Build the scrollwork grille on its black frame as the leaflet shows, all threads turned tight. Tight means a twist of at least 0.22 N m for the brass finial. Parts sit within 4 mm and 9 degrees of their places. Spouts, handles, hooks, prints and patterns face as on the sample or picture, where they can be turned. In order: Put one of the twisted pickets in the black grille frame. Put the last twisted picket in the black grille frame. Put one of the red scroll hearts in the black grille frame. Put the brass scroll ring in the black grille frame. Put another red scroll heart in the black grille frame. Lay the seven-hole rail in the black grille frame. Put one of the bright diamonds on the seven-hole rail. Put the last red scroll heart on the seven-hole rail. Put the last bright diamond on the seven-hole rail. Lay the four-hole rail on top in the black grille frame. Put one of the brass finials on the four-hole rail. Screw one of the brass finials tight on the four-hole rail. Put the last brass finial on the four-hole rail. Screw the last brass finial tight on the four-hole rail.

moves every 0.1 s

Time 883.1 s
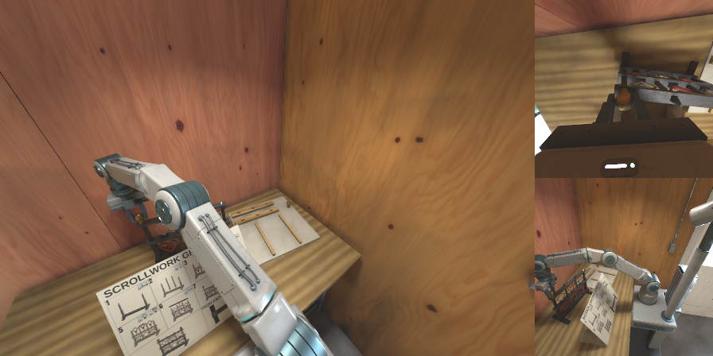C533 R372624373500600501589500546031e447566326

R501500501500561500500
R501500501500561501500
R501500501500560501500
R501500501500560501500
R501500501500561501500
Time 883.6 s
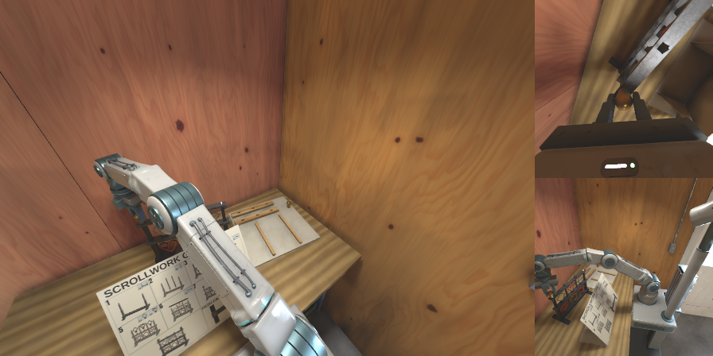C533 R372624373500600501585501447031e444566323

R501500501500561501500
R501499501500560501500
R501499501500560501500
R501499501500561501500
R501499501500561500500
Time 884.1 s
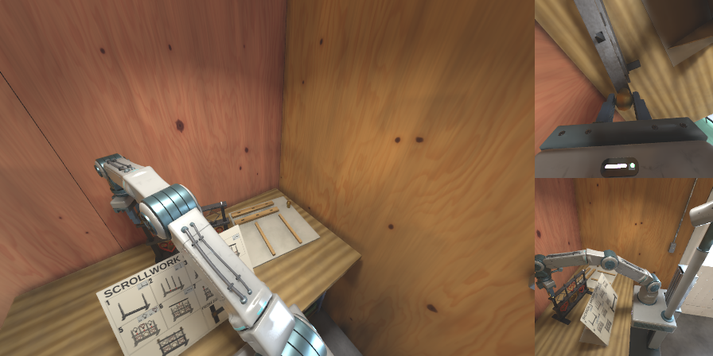C533 R371624373500600501498501400031e442566320

R502499501500560500500
R502499501500560500500
R502499501500560500500
R502499501500561500500
R502499501500560501500
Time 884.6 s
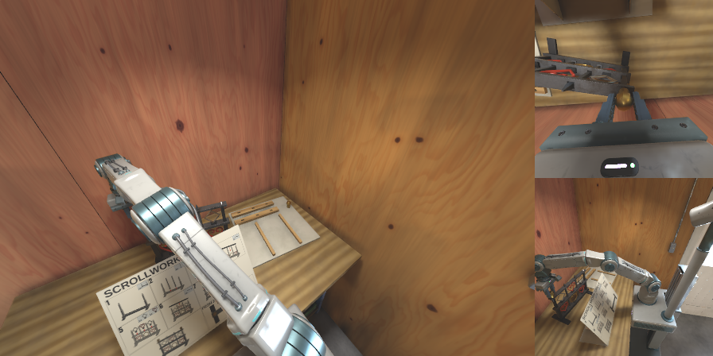C533 R372624373500600501418500442031e440566317

R502499501500560501500
R502499501500560501500e493501491
R501499501500561501500
R501499501500561501500
R501499501501560501500
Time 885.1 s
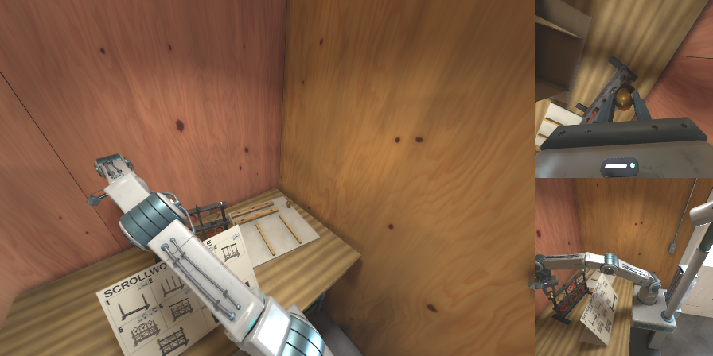C533 R372624373500600501414500550031e437567314

R501499502501560501500
R501498502501560501500
R501498502501560501500
R501498502501560501500
R501498502501560501500
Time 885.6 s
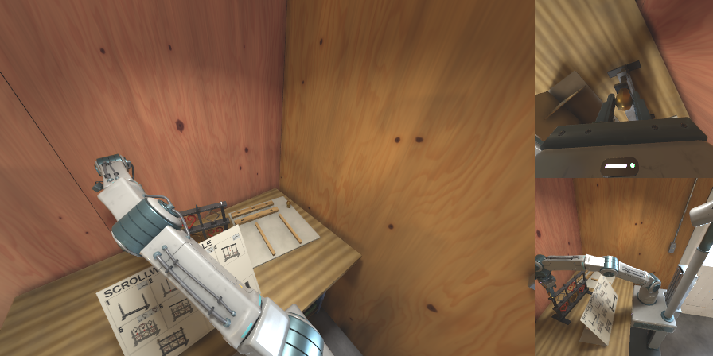C533 R372624373500600500488500599031e435569311

R501498502501560501500
R501498502501548501500
R501498502501526500500
hold
R501498502501501500500
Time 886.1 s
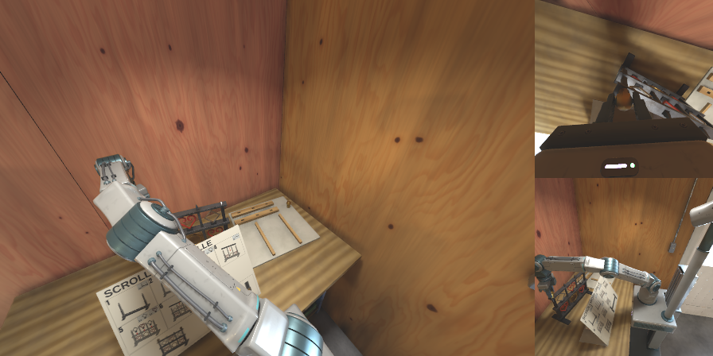C533 R371624373500600501559500581031e433570310

hold
hold
R501498502501499500512
hold
R501499501
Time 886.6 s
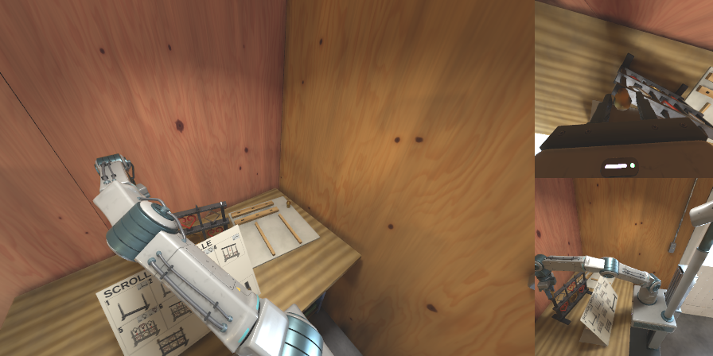C533 R372624373500600501559499581043e433569309

R500500500500500500500
R500500500500496500500
R500500500500477500500
R500500500500456500500
R500500500500443499500
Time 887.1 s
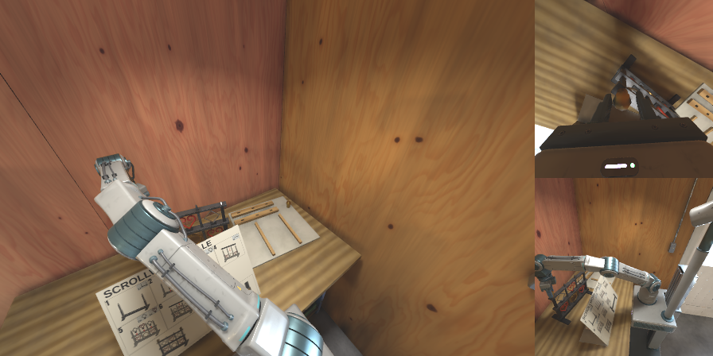C533 R372624373499600501533499594043e434569310

R501500500500440499500
R500500500500440500500
R500499500500440500500
R500500500500440500500
R500500500500440499500
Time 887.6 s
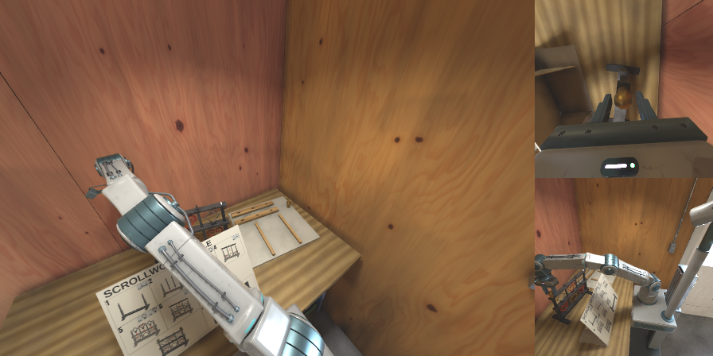C533 R372624373499600501436499577043e437567313

R500500499500440500500e503497502
R500499499500440500500
R501500499500440500500
R501500501501440499500
R500500501501440499500
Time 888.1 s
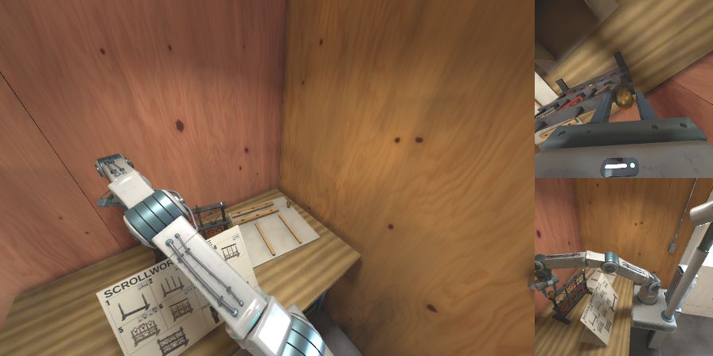C533 R372624373499600501401500484043e439566315

R500500500500440500500
R500500499500440500500
R501500500500440500500
R500500499500440499500
R500500500500440499500
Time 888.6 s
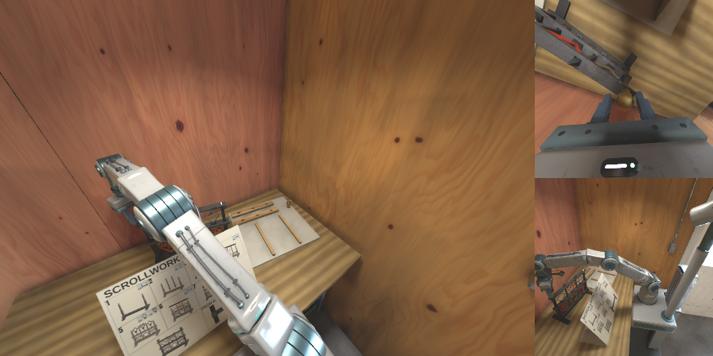C533 R372624373499600501454501411043e441565319

R500500500500440499500
R500499500500440500500
R500500500500440500500
R500500500500440500500
R500500500500440500500
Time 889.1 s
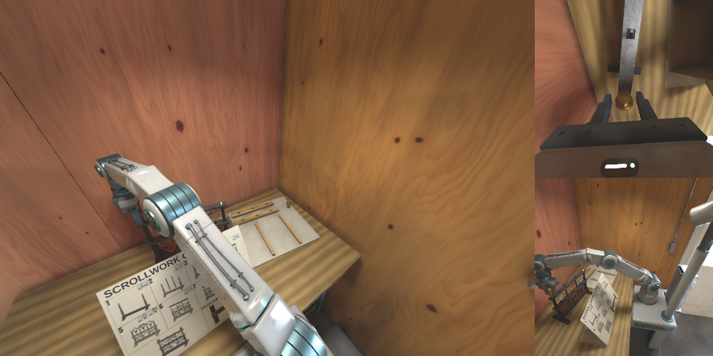C533 R372624373500600501561501421043e444566322

R500500499500440500500
R500500500501440500500
R500500500501440500500
R500499500500440500500
R500500499500439500500
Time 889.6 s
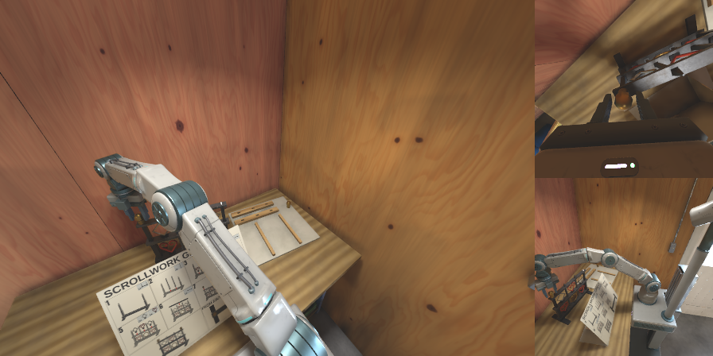C533 R372624373499600502600501502043e446566325

R500500500500440500500
R500500500500444500500
R500500500500463500500
R500500500500484500500
hold
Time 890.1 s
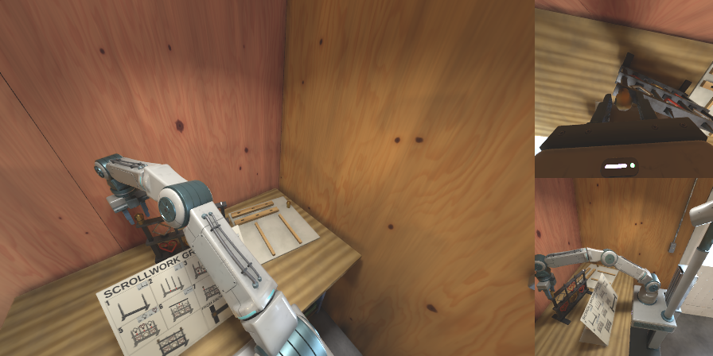C533 R372624373499600501564500577043e448567328

hold
hold
R500500500500500500483
hold
hold
hold
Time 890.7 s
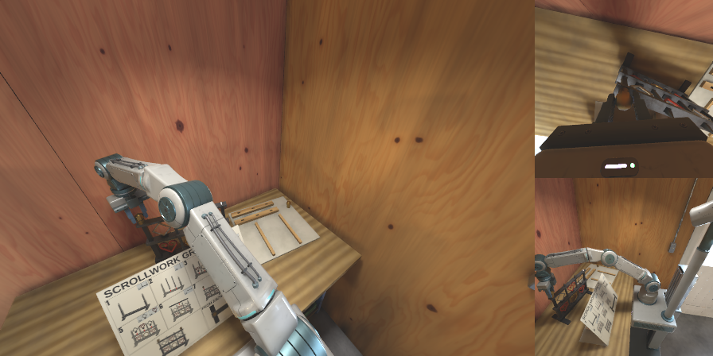C533 R372624373499600501564500577031e448567328

R500500500500513500492
R500500500500535500500e496498493
R501500501500552500500
R501500501500559500500
R501500501500560500500
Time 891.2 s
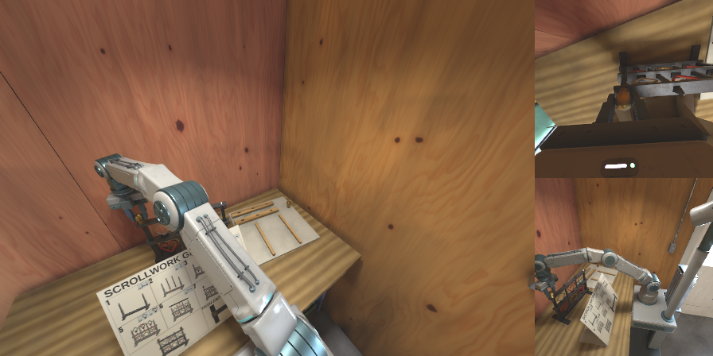C533 R372624373499600501596500527031e446566325

R501500501500560500500
R501500501500560500500
R501500501500560500500
R501500501500560501500
R501500501500560501500
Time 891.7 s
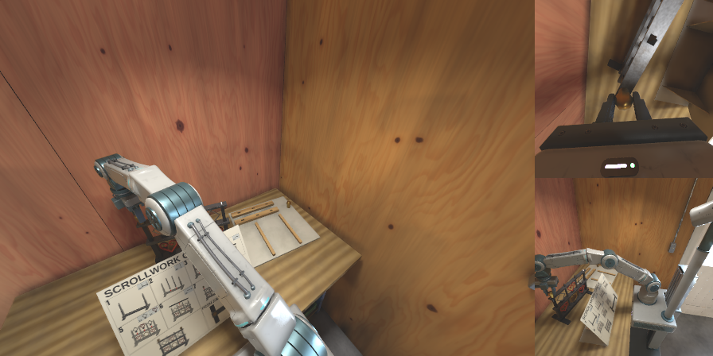C533 R372624373500600501572501431031e444566322

R501500501500560501500
R501500501500560501500
R501500501500560501500
R502500501500561500500
R502499501500561500500
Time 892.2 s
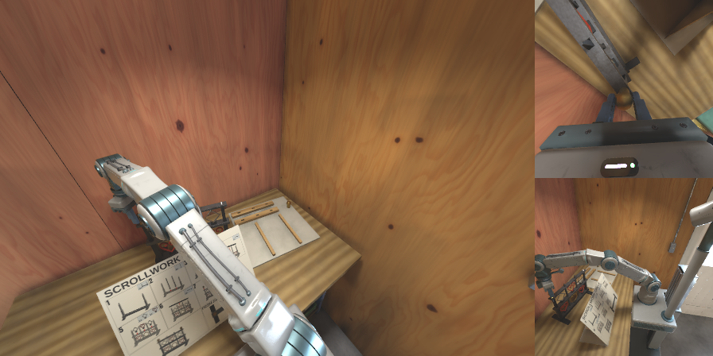C533 R371624373499600501477501403031e442566319

R502499501500560500500
R502499501500560500500
R502499501500560501500
R502499501500560501500
R502499501500560501500
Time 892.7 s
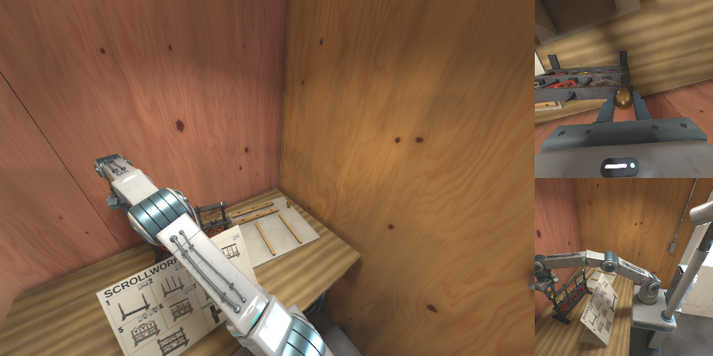C533 R372624373500600501405500470031e440566316

R502499501500560501500
R501499501500561501500
R501499501500562501500
R501499501500564501500e494502491
R501499500500565501505
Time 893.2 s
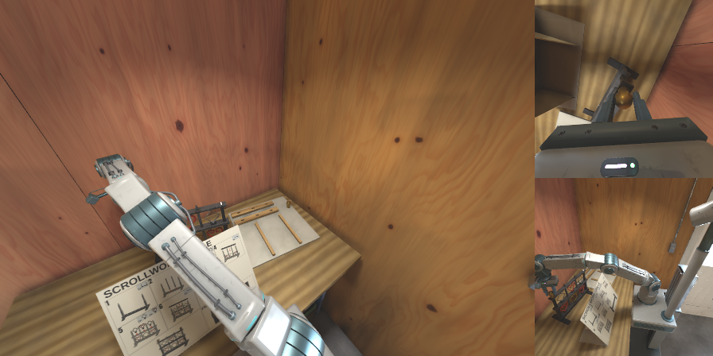C533 R371624373500600501423499563032e437567313

R501499500500565500490
R501499501500565500490
R500499501500565500500
R501499501500566501500
R501499501500566501500
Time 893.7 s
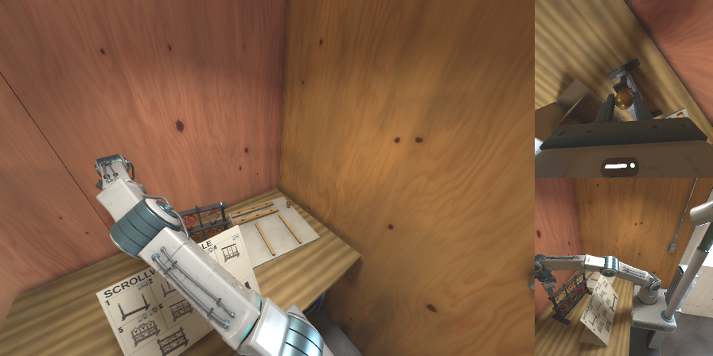C533 R372624373500600501514499599032e434569311

R501499501500554500500
R501499501500531500500
hold
hold
R501499501500506500521
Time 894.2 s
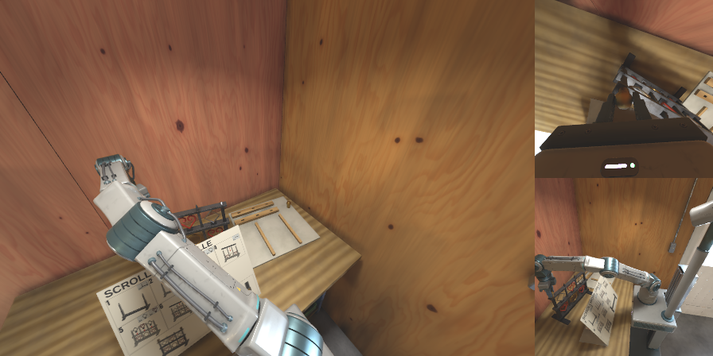C533 R372624373500600501555499584031e433569310

hold
hold
hold
R500500499500497500500
R500500500500477500500
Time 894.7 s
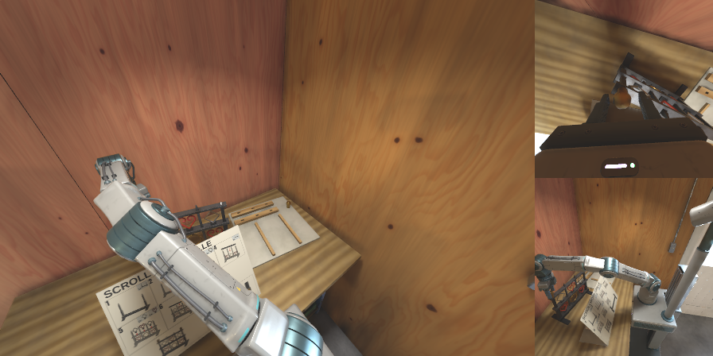C533 R372624373500600501557499582052e433569310

R500500500500456500500
R500500500500443500500
R500500499500440500500
R500500500501439500500
R500500500501439500500
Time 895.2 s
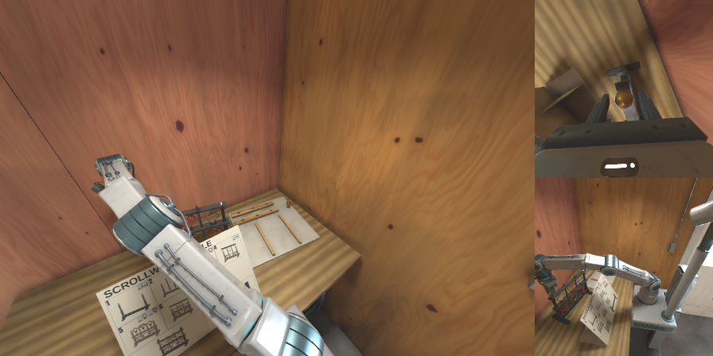C533 R372624373499600501471499596052e436567312

R500500500500439499500
R500500500500439499500e503500504
R500500500500439499500
R500499499500440500500
R500499500500440500500
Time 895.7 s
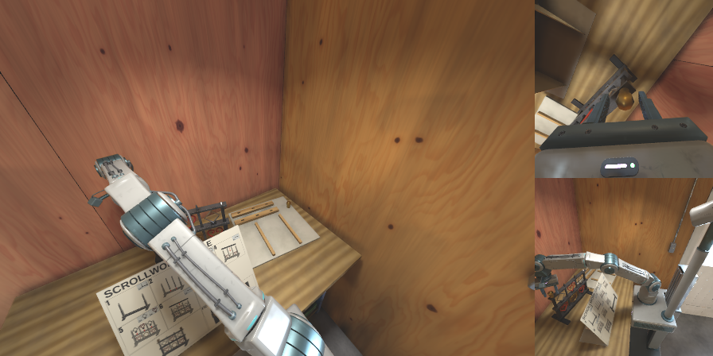C533 R371624373500600501403499523052e438567314

R501499501500443500500
R500497500500460500500
R501493500500479500500
R503487502500487500500
R508482506501485499500
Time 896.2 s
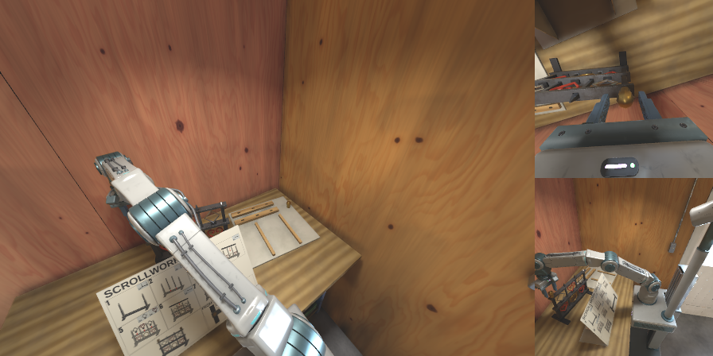C533 R372621373499600501407500462052e440566317

R522482518501485499500
R536487529501487498500
R548495537501489498500
R553501541501491498500
R550505538501492498500
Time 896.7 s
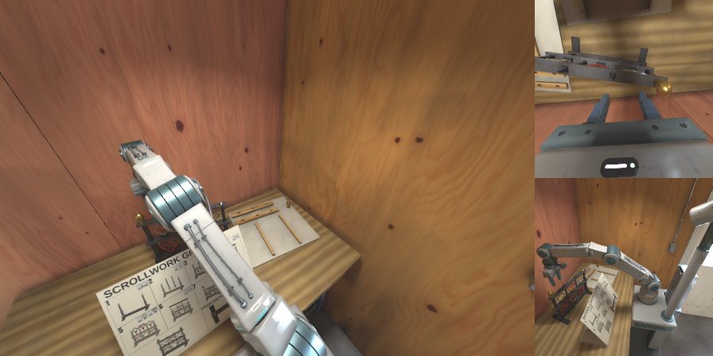C533 R389617387501600503418503443052e448560321

R548507535501493498500
R548510534501493498500
R549511534502493498500
R548513533502493498500
R548514533502493498500
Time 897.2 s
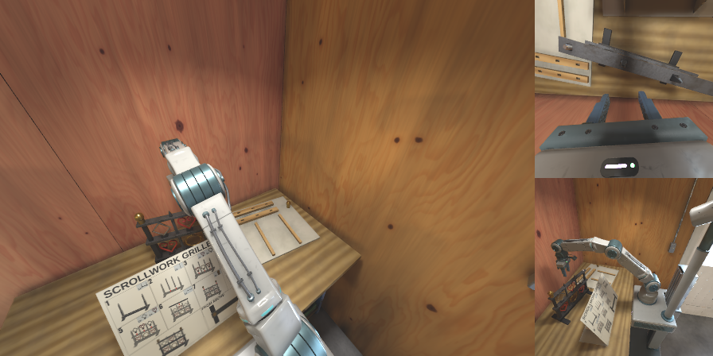C533 R413621404504600505426507433052e459556328

R549515532501493499500e516500512
R549516531502493499500e516500513
R549517530502493498500
R549518530502493498500
R550519529502493499500
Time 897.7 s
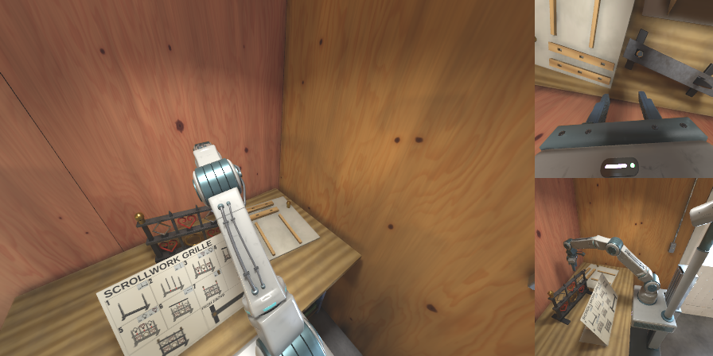C533 R438630420506599508435510425052e468557335

R550520528502493499500
R549521527502493498500
R549522526502493498500
R549522525502493499500
R550522525502492499500
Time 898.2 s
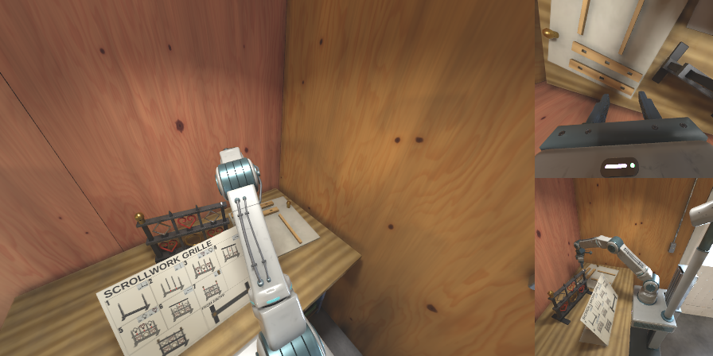C533 R463640433507599512445514418052e478560343

R550523525502492499500
R549524524502492499500
R550524523502493499500
R550524523502493499500
R549524523503492499500
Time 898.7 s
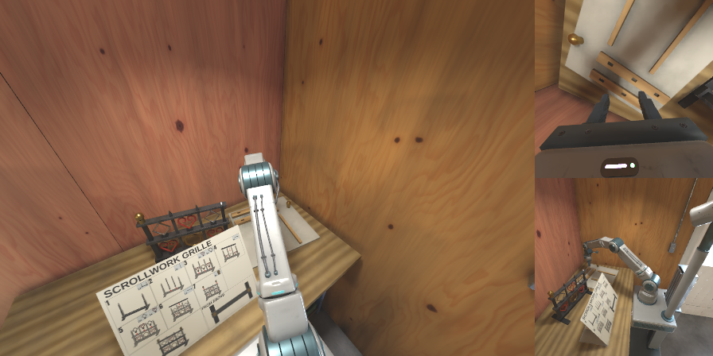C533 R485651444507599516456517412052e490568353

R549525522503492499500
R549525521503492499500
R550526521502492499500
R549527522502491499500
R548527522502491500500
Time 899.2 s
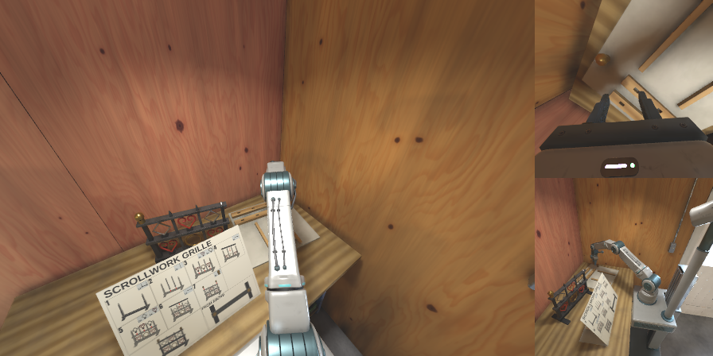C533 R512665456506598520471521407052e505580361

R544528520503490500500
R539527518502490500500
R527522514502491499500
R516515509501494499500
R506507504501497500500
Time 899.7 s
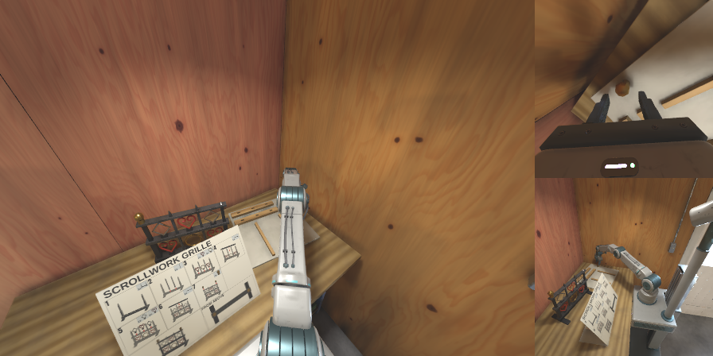C533 R529677464503597524485524404052e517597366

hold
R500500501
hold
hold
hold
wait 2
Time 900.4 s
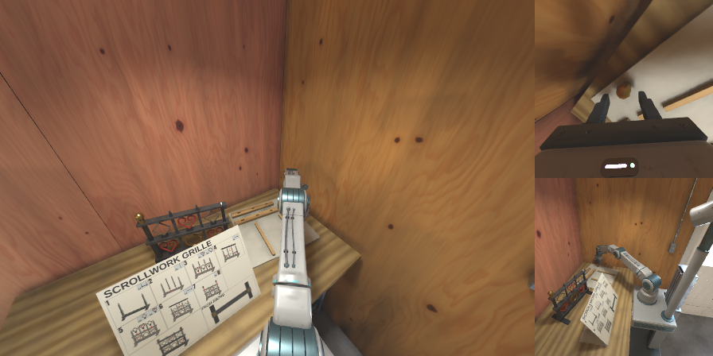C533 R530678464503597524486524404052e518598366

hold
R500505501
R501510502
R501516504
R501518505
R500518505
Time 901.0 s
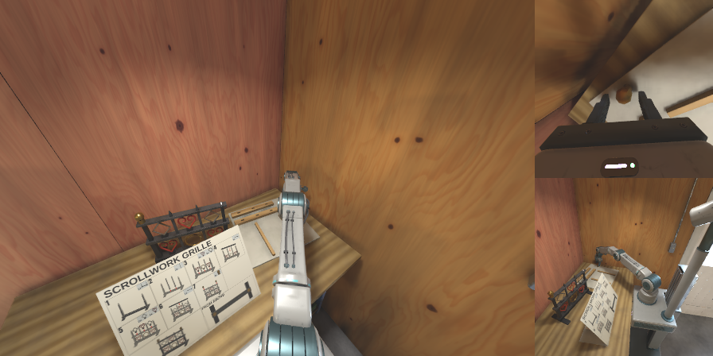C533 R530683466503597524486524404052e518605367

R500514504
R500508502
hold
hold
R500499500500500500460
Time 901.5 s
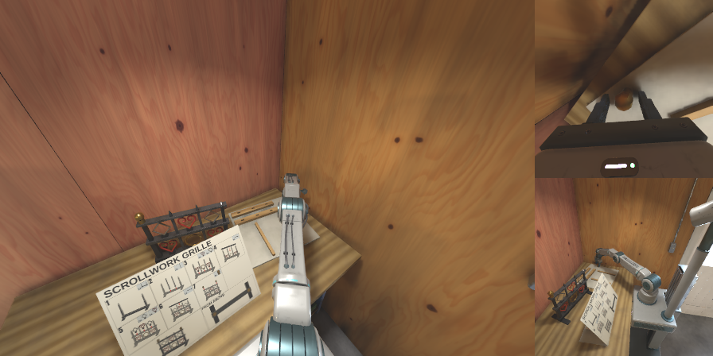C533 R530687467503597524486524404052e518610368

R500500500500499500460
R500500500500500500460
R500500500500500500490
R500500500500500500490
R500500500500500500490
hold
